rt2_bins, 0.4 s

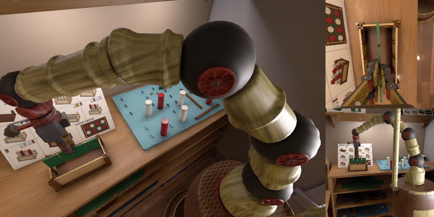R 447 513 938, 0 0 -100, -100 -6 0, 4. Base. Camera 58 383 1458, 58 -38 -72, -49 -87 7

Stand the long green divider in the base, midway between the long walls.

0 128 128 123 129 127 128 255 128 128 128
